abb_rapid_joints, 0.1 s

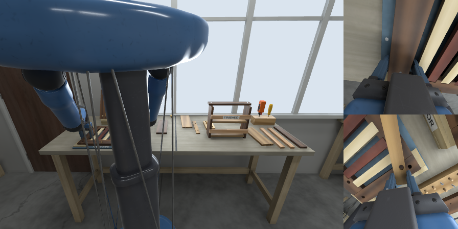R joints -4 21 86 6 -98 -30, 588 -157 82, 14 11 -98, 58 -82 -1, 31. L joints -6 33 57 0 -90 -25, 622 162 26, 0 0 -100, -50 -86 1, 63. Torso joints 750. Base. Camera -602 112 648, 80 -46 -38, -50 -87 0
T_ROB_R: MoveAbsJ [-4.2,20.6,85.8,5.6,-97.7,-29.9], vmax, fine, tool0;
T_ROB_R: g_MoveTo 30.9;
T_ROB_L: MoveAbsJ [-5.6,32.8,56.6,0.3,-89.5,-24.6], vmax, fine, tool0;
T_ROB_L: g_MoveTo 62.6;
Set_torso [750.4];
Set_base [0.0,0.0,0.0];

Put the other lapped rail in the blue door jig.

T_ROB_R: MoveAbsJ [-4.2,20.8,85.5,5.7,-97.7,-30.4], vmax, fine, tool0;
T_ROB_R: g_MoveTo 0.3;
T_ROB_L: MoveAbsJ [-5.6,32.9,56.6,0.3,-89.6,-24.6], vmax, fine, tool0;
T_ROB_L: g_MoveTo 71.1;
Set_base [0.1,-0.1,0.0];
